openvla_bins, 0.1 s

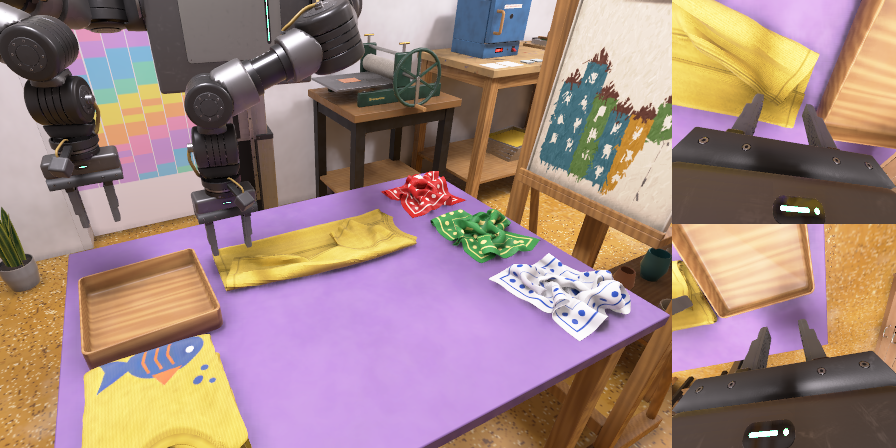R -425 -13 759, 0 85 52, -90 23 -38, 40. L -209 41 842, 0 85 52, -89 24 -38, 55. Base. Camera 1335, 0 -85 -52

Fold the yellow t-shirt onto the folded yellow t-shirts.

128 128 128 128 128 128 92 128 131 128 129 129 127 129 128 128 128
